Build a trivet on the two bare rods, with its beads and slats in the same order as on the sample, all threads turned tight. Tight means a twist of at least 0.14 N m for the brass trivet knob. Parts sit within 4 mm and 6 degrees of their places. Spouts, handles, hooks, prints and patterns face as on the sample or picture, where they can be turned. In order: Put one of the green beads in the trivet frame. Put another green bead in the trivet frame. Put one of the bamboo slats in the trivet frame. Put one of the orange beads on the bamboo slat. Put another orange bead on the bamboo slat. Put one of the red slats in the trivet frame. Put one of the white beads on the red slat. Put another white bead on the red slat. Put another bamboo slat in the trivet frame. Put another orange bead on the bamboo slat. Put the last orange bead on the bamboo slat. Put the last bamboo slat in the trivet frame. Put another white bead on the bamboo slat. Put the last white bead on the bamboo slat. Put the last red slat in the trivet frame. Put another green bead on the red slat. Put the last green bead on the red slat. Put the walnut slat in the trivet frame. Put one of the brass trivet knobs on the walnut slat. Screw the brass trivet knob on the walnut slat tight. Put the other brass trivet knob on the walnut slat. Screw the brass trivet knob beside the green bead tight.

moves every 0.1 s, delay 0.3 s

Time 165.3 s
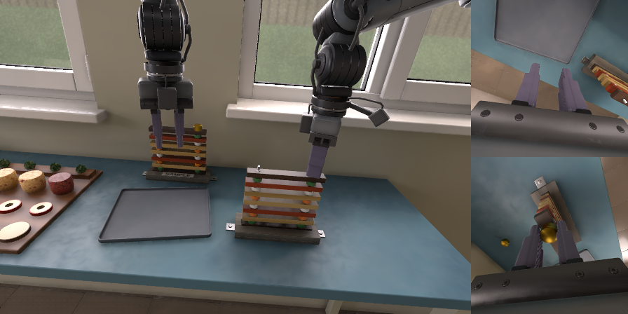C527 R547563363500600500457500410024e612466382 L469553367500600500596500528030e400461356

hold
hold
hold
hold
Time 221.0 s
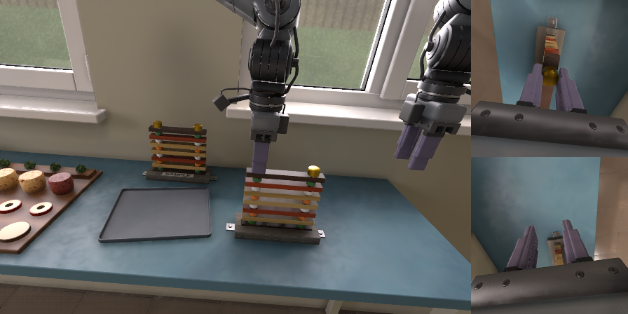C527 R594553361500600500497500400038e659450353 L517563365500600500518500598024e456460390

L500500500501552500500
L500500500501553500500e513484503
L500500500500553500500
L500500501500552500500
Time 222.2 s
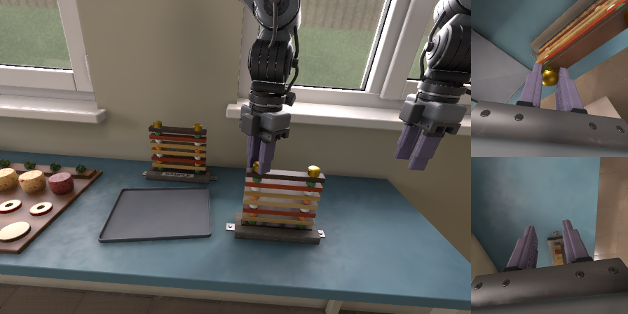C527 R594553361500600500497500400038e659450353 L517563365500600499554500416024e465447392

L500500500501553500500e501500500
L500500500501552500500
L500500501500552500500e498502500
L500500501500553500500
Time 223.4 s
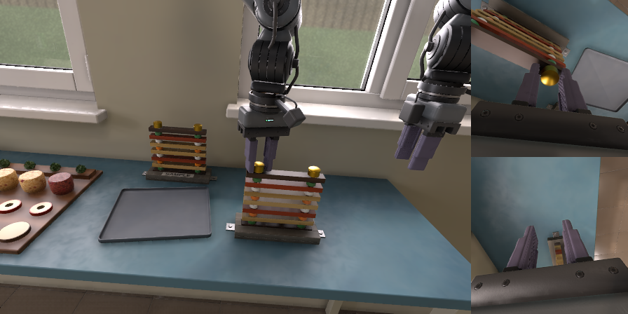C527 R594553361500600500497500400038e659450353 L517563365500600500404500474034e468445393

L500500500500478500500
L500500500500456500500
L500500500500448500500
L500500500500447500500
L500500500500447500500
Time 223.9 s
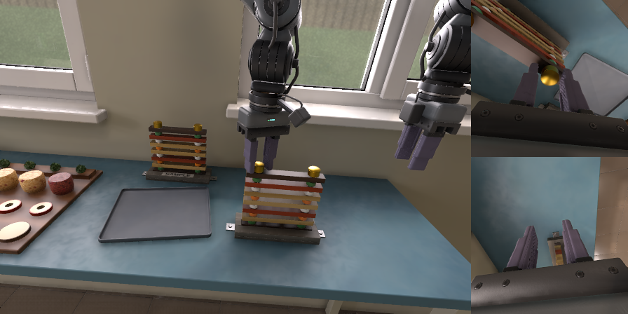C527 R594553361500600500497500400038e659450353 L517563365500600500408500461034e467446393

L500500500500448500500
L500500500500448500500
L500500500500448500500
L500500500500447500500
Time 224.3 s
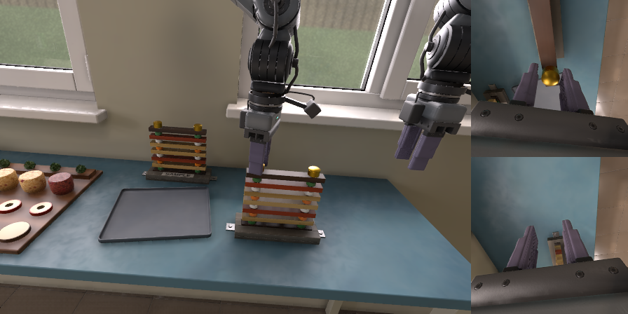C527 R594553361500600500497500400038e659450353 L517563365500600500464500407034e461453392

L500501500500447501500e496511497
L500501500500448501500
L501500500500448500500
L500500499500447500500
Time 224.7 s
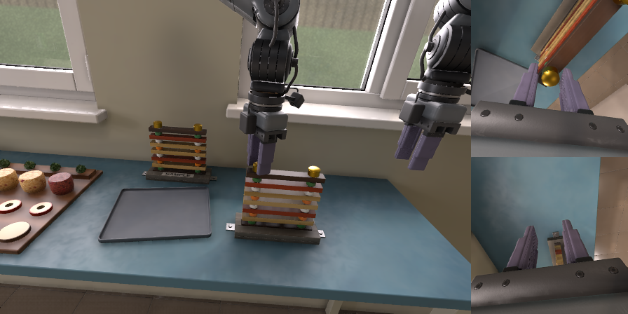C527 R594553361500600500497500400038e659450353 L516563365500600500550500414034e457459391

L500500500500447500500
L501500501500448500500e496509497
L500500500500448500500e501500500
L499500500500448501500e503496502
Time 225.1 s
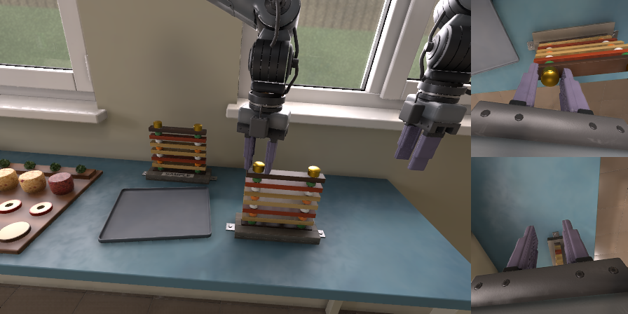C527 R594553361500600500497500400038e659450353 L517563365500600500597500476034e454464389

L500500500500447500500
L500500500500447500500e501497501
L499500499500448500500
L500500501500448500500e500504498
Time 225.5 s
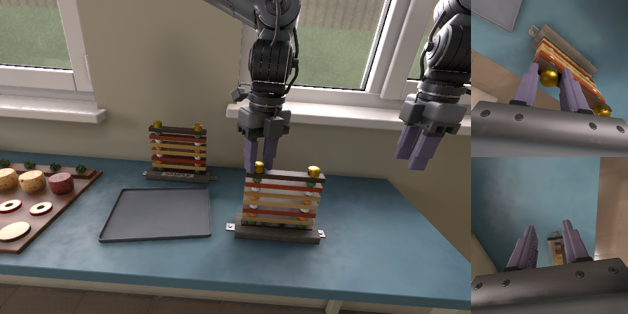C527 R594553361500600500497500400038e659450353 L517563365500600500586500552034e453465389

L500500499500447500500e502498501
L500500500500447500500e503497501
L501500501500447500500
L500500500499447500500e501499500
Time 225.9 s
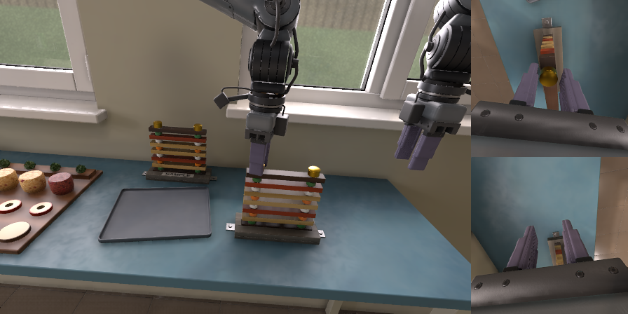C527 R594553361500600500497500400038e659450353 L517563365500600500532500595034e453466388

L499500500500451500500
L500500501500470500500e500500500
L500500499
L500500500500499500500
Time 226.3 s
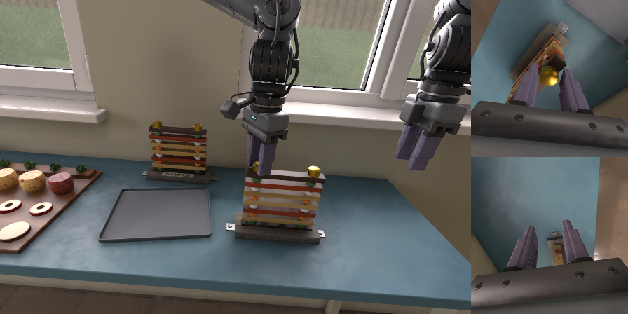C527 R594553361500600500497500400038e659450353 L516563365500600500446500584034e453466388

L500500500500500500466
hold
hold
hold
hold
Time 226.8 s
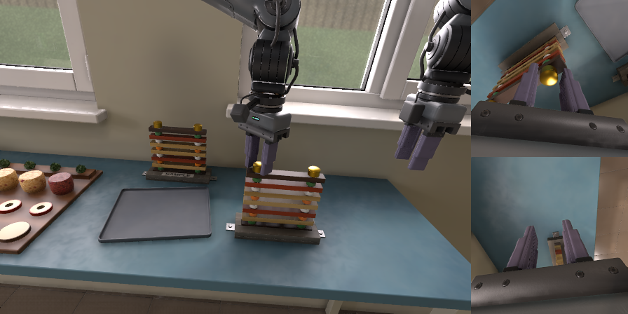C527 R594553361500600500497500400038e659450353 L517563365500600500432500573034e453466388

hold
L500500500500504500500
L500500500500523500500
L500500500500543500500
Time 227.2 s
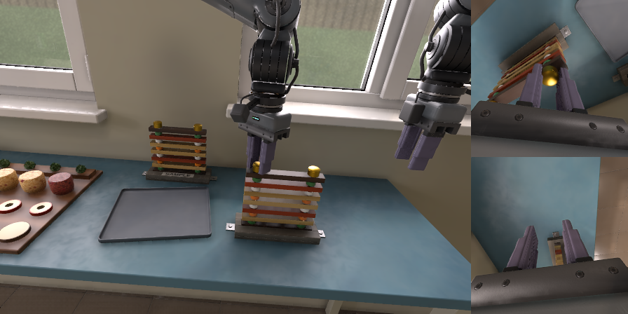C527 R594553361500600500497500400038e659450353 L517563365500600500432500573024e453466388

L500500500500553500500e507486505
L500500500500555500500
L500500500500555500500
L500500500501554500500e508487504
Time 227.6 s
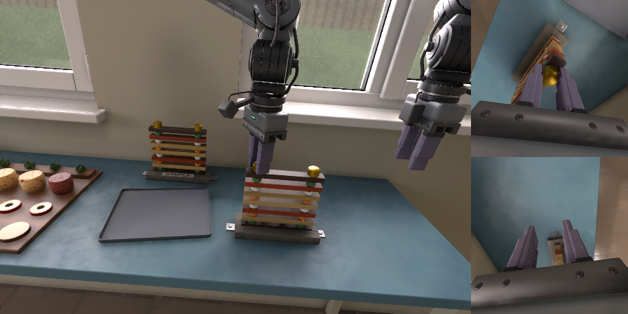C527 R594553361500600500497500400038e659450353 L517563365500600500470500595024e454464389

L500500500501554500500
L500500501500555500500
L500500501500555500500e510486503
L500500501501555500500
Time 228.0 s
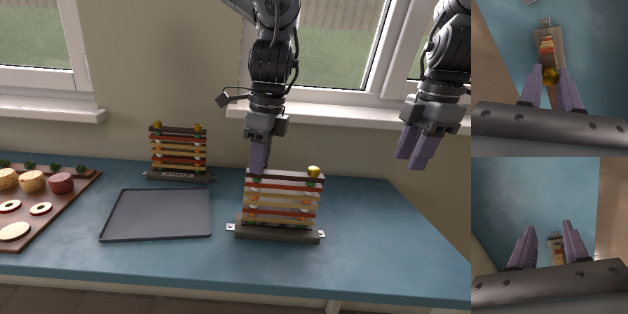C527 R594553361500600500497500400038e659450353 L517564365500600500550500587024e457458391

L500500501501555500500
L500500500500555500500e512484503
L500500500500555500500
L500500500500555500500e503495501
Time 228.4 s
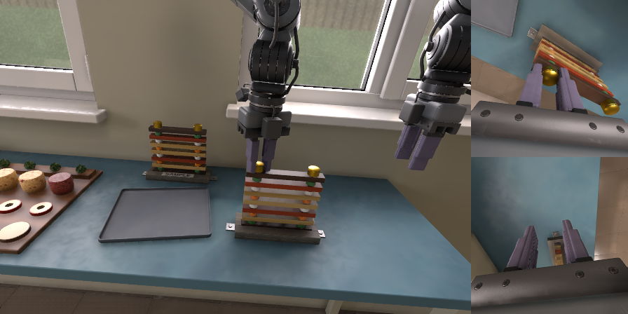C527 R594553361500600500497500400038e659450353 L517564365500600500598500521024e461453392

L500500500500554500500
L500500500500554500500e498502500
L501500500500555500500
L501500500501555500500e501500501
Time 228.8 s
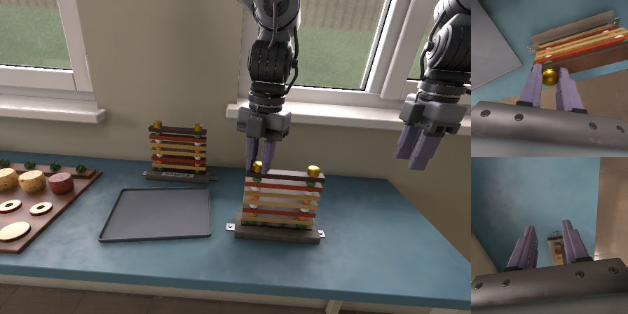C527 R594553361500600500497500400038e659450353 L516564365500600500581500442024e465448392

L501500500501555500500e501501500
L501500501500555500500e497503500
L501500501500555500500e499501500
L500500500500555500500e502497501
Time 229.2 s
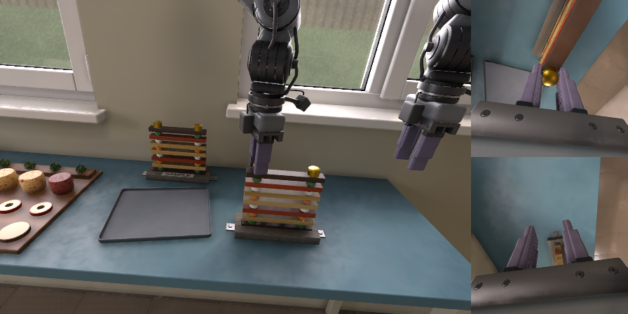C527 R594553361500600500497500400038e659450353 L516564365500600500512500401024e465448392

L500500500500555500500e501499500
L500500501500553500500
L500500501500544500500
L500500500500532500500
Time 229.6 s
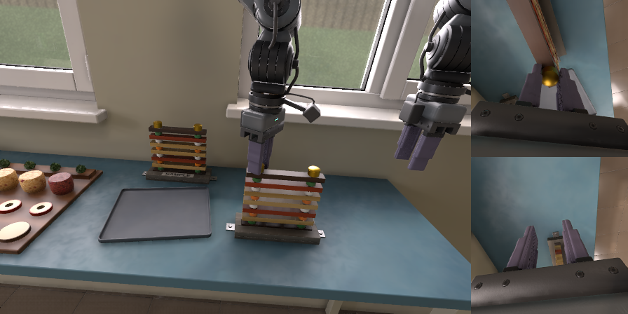C527 R594553361500600500497500400038e659450353 L517564365500600500444500417025e465448392

L500500499500518500500
hold
hold
L500500500500501500514
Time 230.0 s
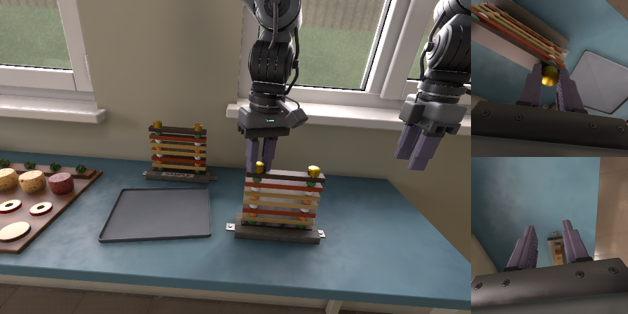C527 R594553361500600500497500400038e659450353 L517564365500600500404500471025e468445393

hold
hold
hold
hold
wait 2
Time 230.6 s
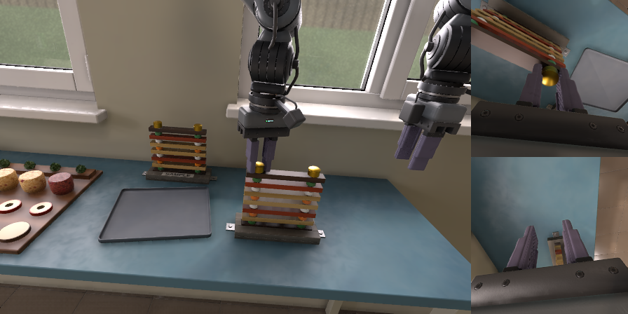C527 R594553361500600500497500400038e659450353 L517564365500600500404500473024e468445393

hold
L498489500
L494479500500499500500
L485480501500493500500
L478486500500487500500
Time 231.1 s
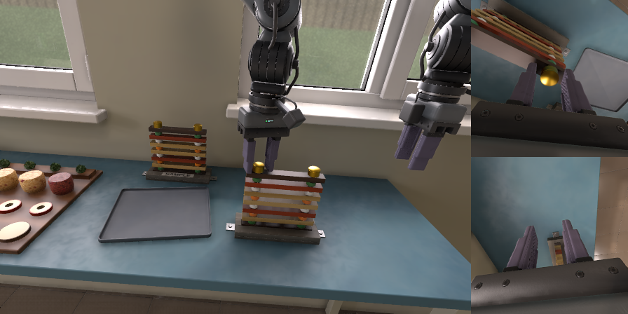C527 R594553361500600500497500400038e659450353 L517564365500600500404500474038e468445393

L474492499500484500500e465497495
L473495500500482500500e460508493
L473497499500481500500e457514490
L473498500500481500500e457514488
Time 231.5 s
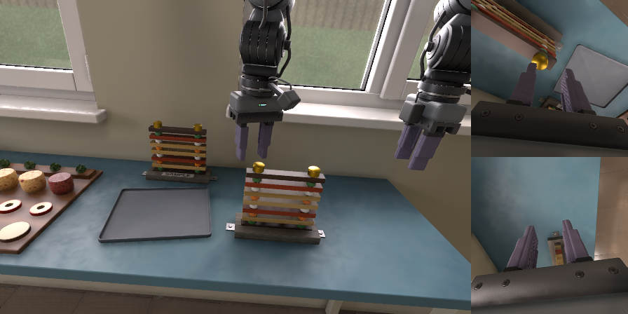C527 R594553361500600500497500400038e659450353 L512556365500600500406500467038e460439392

L472499499500482500500e458512485
L472498500500482500500e458512481
L472499500500481500500e461510479
L473499500500482500500e467504479
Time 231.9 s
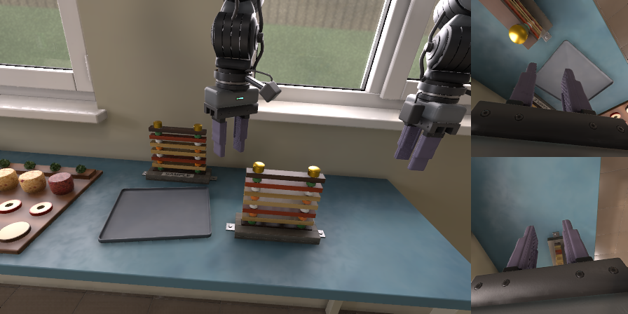C527 R594553361500600500497500400038e659450353 L499554365500600500421500439038e442443388

L477499499500484501500e471506482
L482499500500487501500e476509483
L490500500500493500500
L496500500
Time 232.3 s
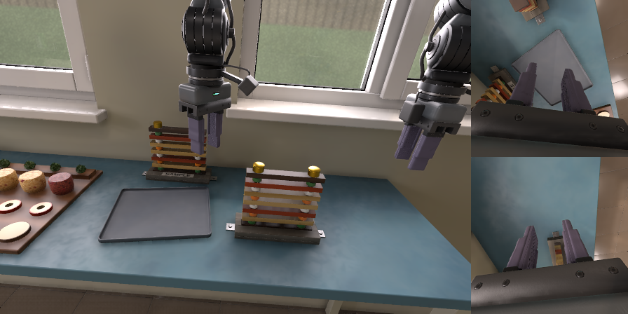C527 R594553361500600500497500400038e659450353 L486553366501600500440500420038e424447380

hold
hold
hold
hold
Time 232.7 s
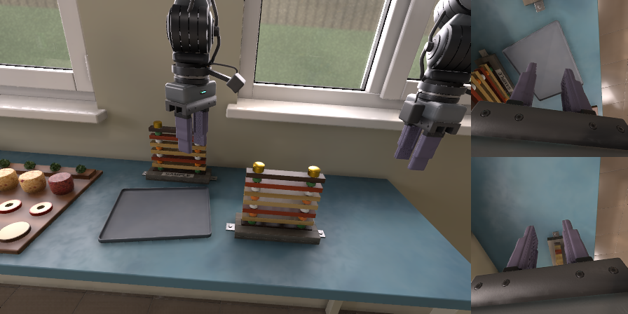C527 R594553361500600500497500400038e659450353 L481553366500600500451500413038e417449375

hold
hold
hold
hold
